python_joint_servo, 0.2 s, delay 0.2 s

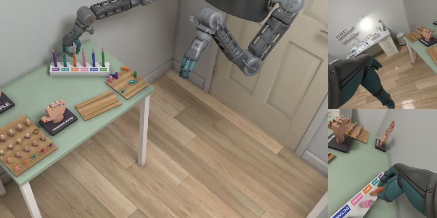R joints 0 40 18 80 29 -64 18, 470 -643 891, -9 6 -99, 80 -59 -10, 14, tips 15 32 124, 24 62 125, 6 62 125, -10 40 66. L joints 25 -9 -37 120 -16 -115 29, 460 -3 1138, 0 0 -100, -100 0 0, 96, tips 15 12 123, 21 -106 124, 4 -106 125, -13 -107 122. Torso joints 468. Base. Camera 1612 474 2301, -58 -29 -76, -52 85 7
right.servo_j([0.002, 0.706, 0.306, 1.388, 0.503, -1.108, 0.310])
right.gripper.move(0.014)
right.move_thumb(0.015, 0.032, 0.124)
right.move_index(0.024, 0.062, 0.125)
right.move_middle(0.006, 0.062, 0.125)
right.move_ring(-0.010, 0.040, 0.066)
left.servo_j([0.441, -0.160, -0.641, 2.088, -0.274, -2.001, 0.499])
left.gripper.move(0.096)
left.move_thumb(0.015, 0.012, 0.123)
left.move_index(0.021, -0.106, 0.124)
left.move_middle(0.004, -0.106, 0.125)
left.move_ring(-0.013, -0.107, 0.122)
torso.move(0.468)
base.move(0.000, 0.000, 0.000)

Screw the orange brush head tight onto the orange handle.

right.servo_j([0.082, 0.852, 0.225, 1.134, 1.148, -1.092, -0.729])
right.move_thumb(0.014, 0.033, 0.124)
right.move_index(0.024, 0.061, 0.125)
